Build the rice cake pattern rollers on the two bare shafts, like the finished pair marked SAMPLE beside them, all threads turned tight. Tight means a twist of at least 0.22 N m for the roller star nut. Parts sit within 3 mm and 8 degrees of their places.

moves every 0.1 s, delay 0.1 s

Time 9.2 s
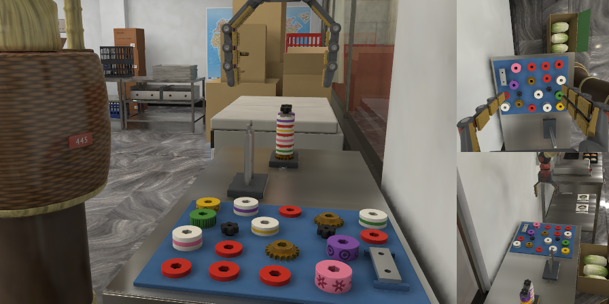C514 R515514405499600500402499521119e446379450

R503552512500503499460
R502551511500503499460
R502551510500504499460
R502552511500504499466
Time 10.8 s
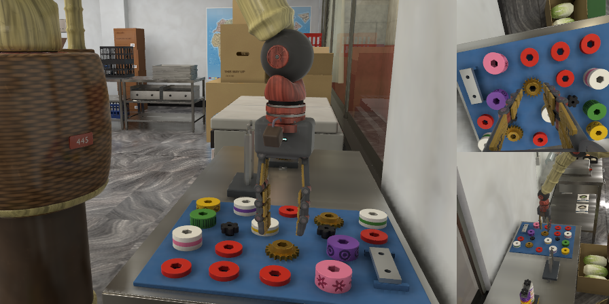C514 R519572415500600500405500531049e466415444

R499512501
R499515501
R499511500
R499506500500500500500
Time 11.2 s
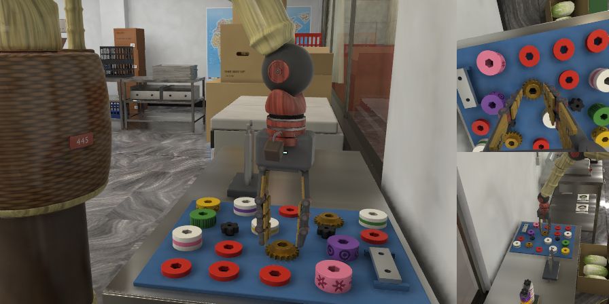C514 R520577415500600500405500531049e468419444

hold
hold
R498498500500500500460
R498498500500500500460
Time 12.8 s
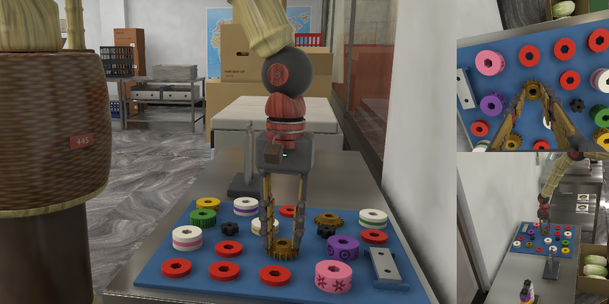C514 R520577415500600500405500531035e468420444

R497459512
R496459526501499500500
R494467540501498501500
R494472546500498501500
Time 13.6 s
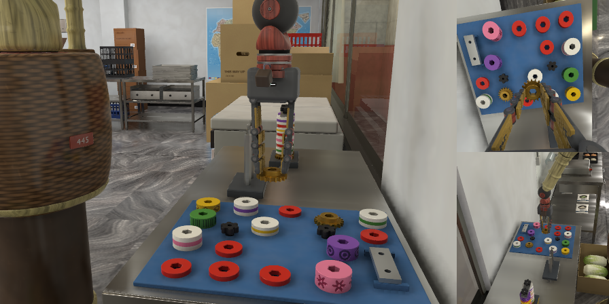C514 R517551444500600499404501528035e461394462

R494473547501498501500
R494474547501498501500
R494474547501498500500
R494476548501498500500
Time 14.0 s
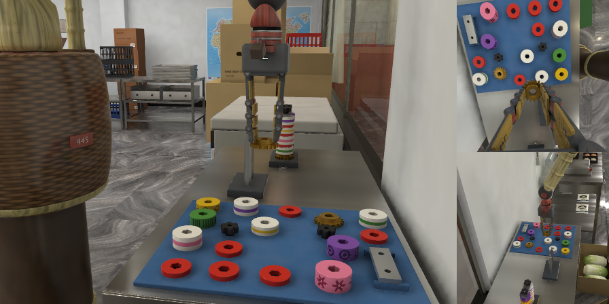C514 R515540464500600499403500525035e457384475

R494478549501498500500
R494483551501498500500
R494488552501498500500
R494495553501498500500
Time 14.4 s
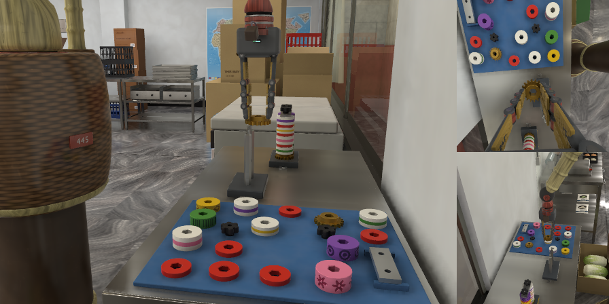C514 R513532489500600499402500521035e451377491

R495499552501498500500
R495500547501498500500
R495500540
R496499527501499500500
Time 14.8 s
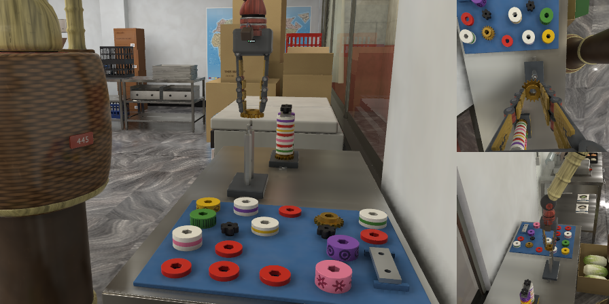C514 R512532510500600499402500519035e450377502

R497499515
hold
R499498501
hold
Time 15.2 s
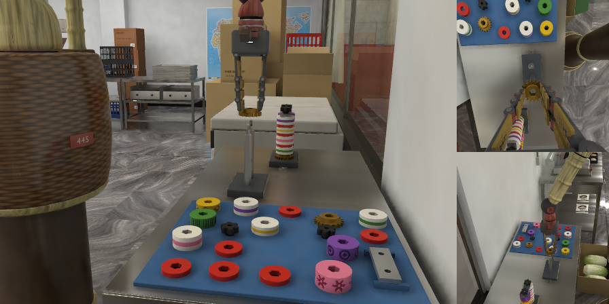C514 R511533514500600500402500518035e450377504

hold
hold
hold
hold
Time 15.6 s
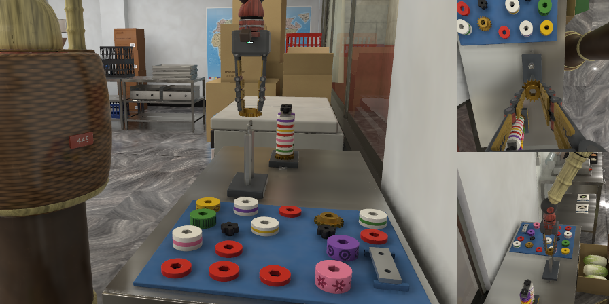C514 R511533514500600500402500518035e450377504

hold
hold
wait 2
R499504498
R500511497
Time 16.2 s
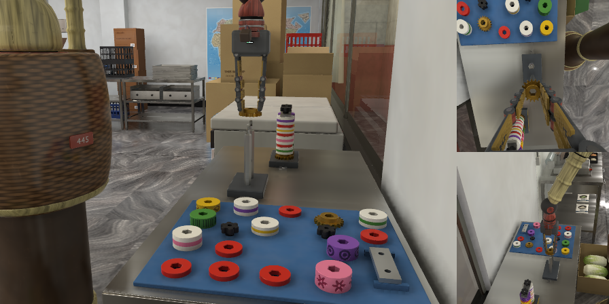C514 R511534513500600500402500518035e451378504

R499518498
R499521499
R498518500
R498515500
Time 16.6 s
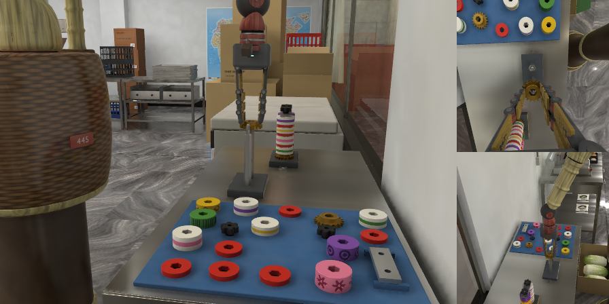C514 R512543513499600500402499518035e456384504

R498520500
R498530499
R499538499
R499541500
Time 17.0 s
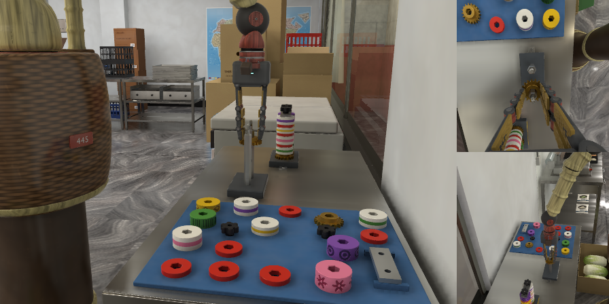C514 R512553513500600500402499518035e460390505

R499539500
R499534499
R498524499
R498513499
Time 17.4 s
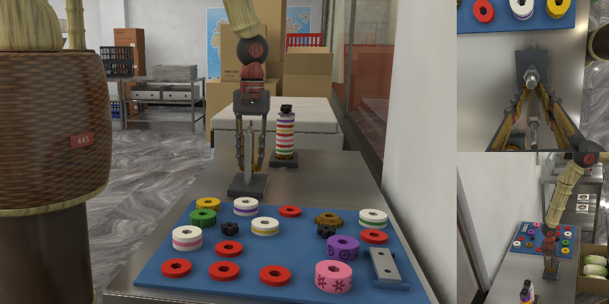C514 R512571513499600500402499518035e468404506

R499504500
hold
hold
hold
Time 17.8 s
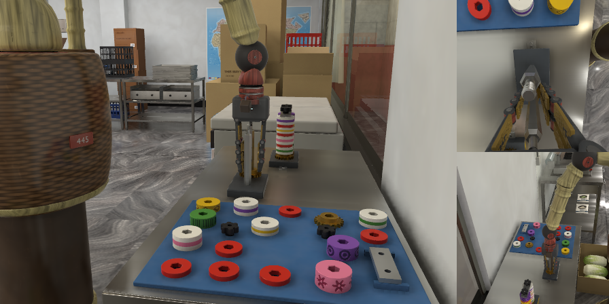C514 R512573513500600500402500518035e470407506

R499499500500500500512
R499499499
hold
hold
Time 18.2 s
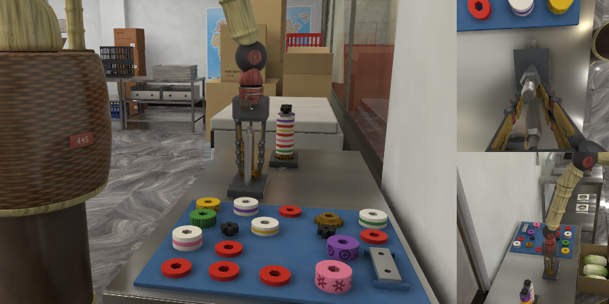C514 R512573513500600500402500518035e470407506

hold
hold
hold
hold
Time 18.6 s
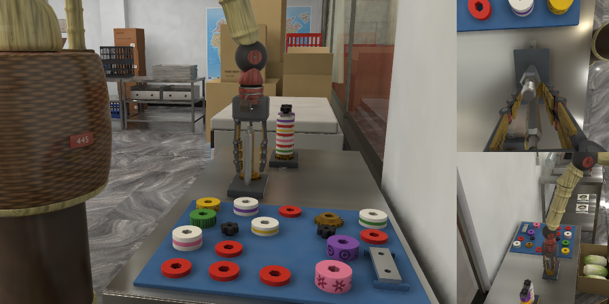C514 R512573513500600500402500518047e470407506

R499495500
R499489500
R498477500
R497463499
R498453499
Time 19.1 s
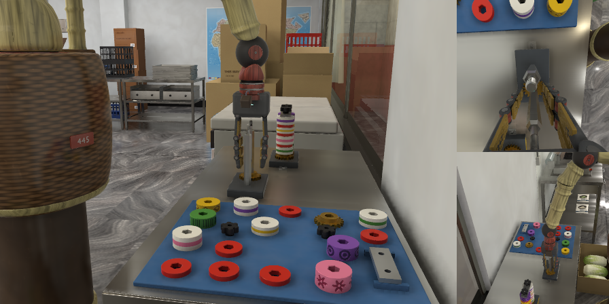C514 R512567513500600500402500518047e466399506

R498449500
R499448498
R502448494
R508457484
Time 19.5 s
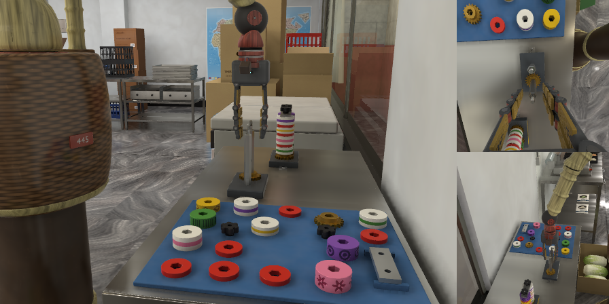C514 R512545512501600500402501518047e456383503

R515472470
R521489459500499501503
R524502455
R524511456
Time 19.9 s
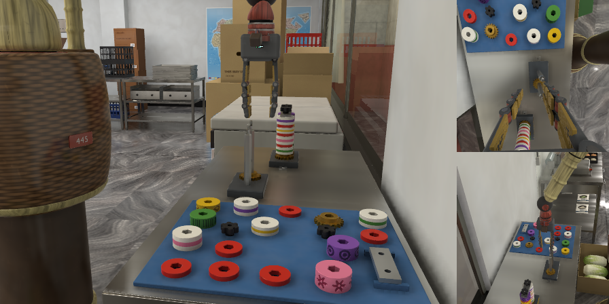C514 R518535501500600501402500518047e455381497

R522515458
R520519460
R520521460
R521523460
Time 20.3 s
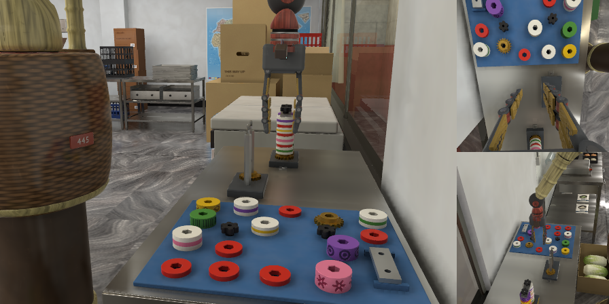C514 R529542483499600501402499517050e463390486

R521523460499499499500
R521524460
R521523460
R520524462
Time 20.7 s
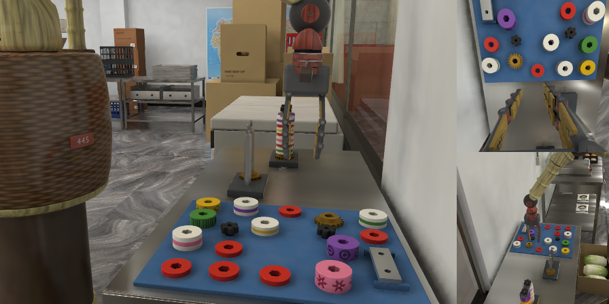C514 R539555463499600501401498517050e473406474

R518525465
R514526472
R510524481
R505521489
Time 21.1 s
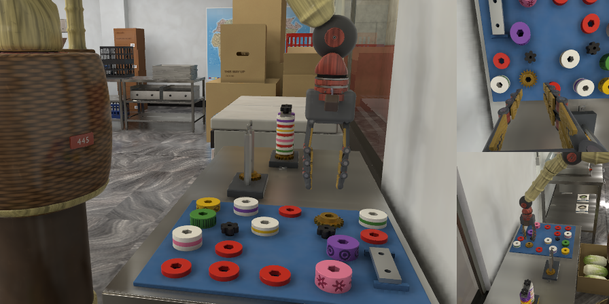C514 R546565450499600501401499517050e477417467

R502514495
R499507499
hold
hold
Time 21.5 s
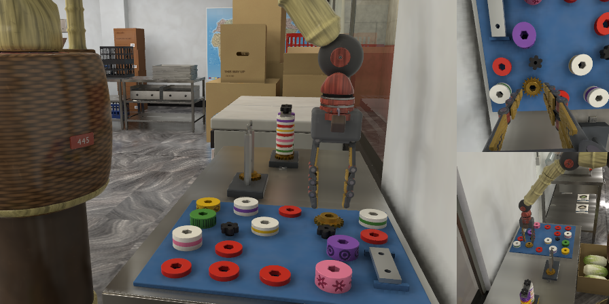C514 R548572447499600500401499517050e479424465

hold
hold
R499502499
R499506499
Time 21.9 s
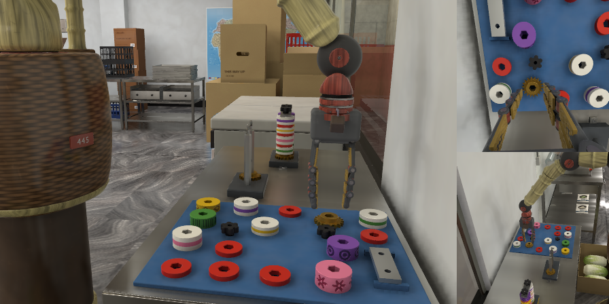C514 R548572447500600500401500517050e479424465

R498511500
R498512500
R498509500
R498504499
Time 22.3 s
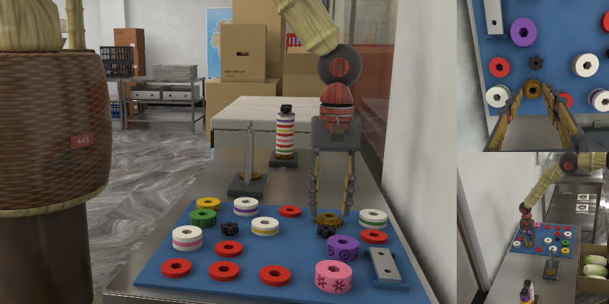C514 R548577447499600500401499517050e480428465

hold
R498499500
R499498500500500499460
R499498500500500499460
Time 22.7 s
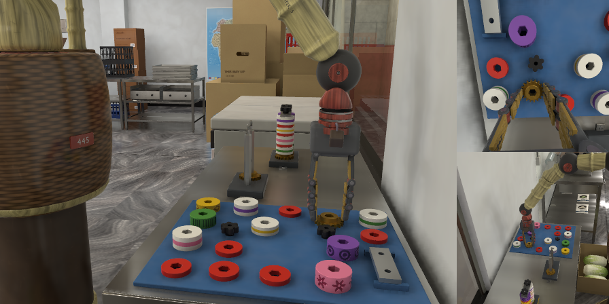C514 R548579446500600500401500517050e481429465

R498498500500500500460
hold
R499498500500500500460
R499498500500500500462
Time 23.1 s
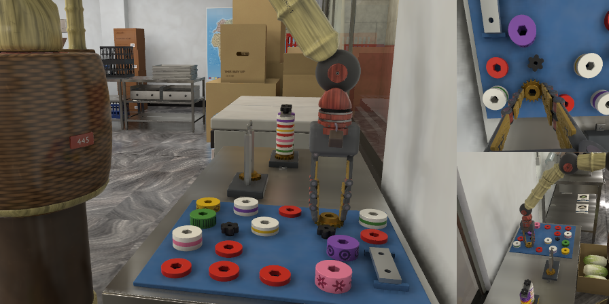C514 R548579447500600500401500517038e481429465

hold
hold
hold
hold
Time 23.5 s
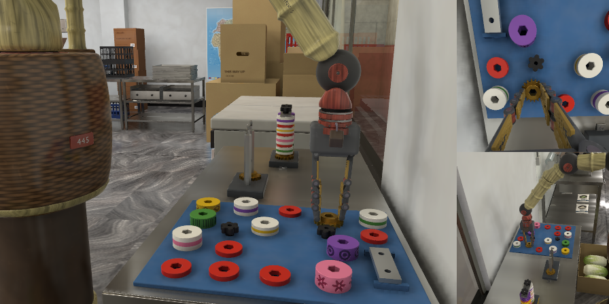C514 R548579447500600500401500517035e481429465

R498497500
R498490500
R498481500
R495466504
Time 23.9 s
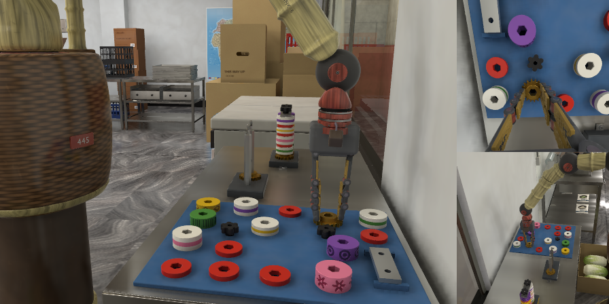C514 R548577447500600500401500517035e480426465

R489457512
R482455522
R474461531
R472464535
